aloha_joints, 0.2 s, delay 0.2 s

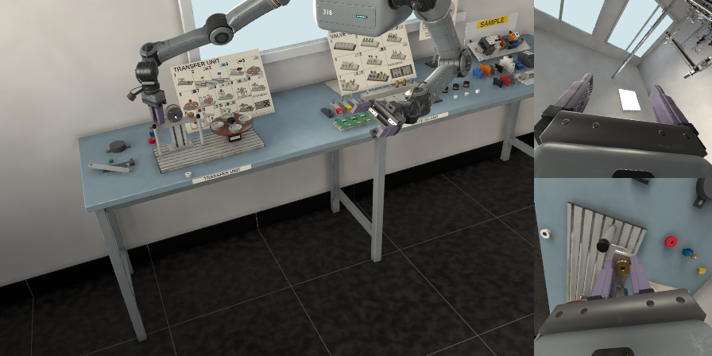R joints 40 44 9 28 -71 -62 -147, 472 -643 982, 0 1 -100, -3 -100 -1, 26. L joints -37 9 6 126 0 17 36, 423 290 1199, 96 -6 28, 18 90 -40, 94. Torso joints 618. Base. Camera 1555 944 1871, -61 -58 -55, -64 76 -9
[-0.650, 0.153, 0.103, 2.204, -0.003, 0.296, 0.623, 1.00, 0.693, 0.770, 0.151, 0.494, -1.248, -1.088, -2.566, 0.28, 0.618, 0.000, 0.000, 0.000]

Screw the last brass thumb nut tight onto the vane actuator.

[-0.651, 0.152, 0.103, 2.205, -0.003, 0.295, 0.623, 1.00, 0.657, 0.730, 0.293, 0.538, -1.208, -1.210, -2.041, 0.00, 0.618, 0.000, 0.000, 0.000]
